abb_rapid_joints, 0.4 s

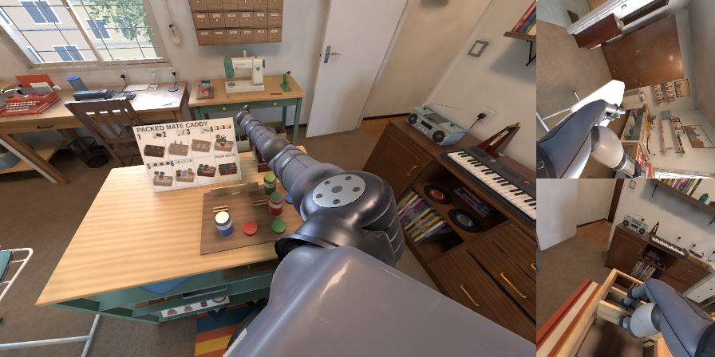R joints 56 38 -13 24 -11 -85 116, 517 -715 106, 13 -22 -97, -73 -68 6, 1, tips 15 38 124, 24 54 126, 6 54 125, -10 42 56, -22 42 51. L joints 48 39 -8 132 9 -97 148, 556 337 573, 96 -23 17, -28 -86 42, 96, tips 15 12 123, 21 -106 124, 4 -106 125, -13 -107 122, -28 -104 102. Torso joints 779. Base. Head -57 47. Camera 95 -66 674, 37 -56 -74, -83 -55 0
T_ROB_R: MoveAbsJ [56.1,38.5,-12.8,23.8,-11.1,-85.2,115.7], vmax, fine, tool0;
T_ROB_R: g_MoveTo 1.4;
T_ROB_R: Set_thumb [14.9,37.9,124.0];
T_ROB_R: Set_index [23.6,54.1,125.7];
T_ROB_R: Set_middle [6.5,54.4,125.4];
T_ROB_R: Set_ring [-10.4,42.0,56.0];
T_ROB_R: Set_little [-22.1,42.0,50.7];
T_ROB_L: MoveAbsJ [47.6,39.0,-7.5,132.2,8.6,-96.9,147.8], vmax, fine, tool0;
T_ROB_L: g_MoveTo 96.0;
T_ROB_L: Set_thumb [15.0,12.0,123.1];
T_ROB_L: Set_index [21.1,-105.7,124.2];
T_ROB_L: Set_middle [4.0,-106.2,125.3];
T_ROB_L: Set_ring [-12.6,-106.9,121.5];
T_ROB_L: Set_little [-28.2,-104.4,102.2];
Set_torso [779.5];
Set_base [0.0,0.0,0.0];
Set_head [-56.6,47.4];

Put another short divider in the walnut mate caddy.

T_ROB_R: MoveAbsJ [49.1,38.6,-11.3,30.7,-10.5,-84.5,120.2], vmax, fine, tool0;
T_ROB_R: g_MoveTo 0.0;
T_ROB_R: Set_thumb [16.7,49.9,121.0];
T_ROB_R: Set_index [22.5,47.8,123.5];
T_ROB_R: Set_middle [5.7,48.7,122.7];
T_ROB_R: Set_ring [-10.7,42.2,55.8];
T_ROB_R: Set_little [-21.6,41.6,51.0];
T_ROB_L: MoveAbsJ [47.6,39.0,-7.5,132.1,8.5,-96.8,147.8], vmax, fine, tool0;
Set_base [0.2,0.0,0.0];
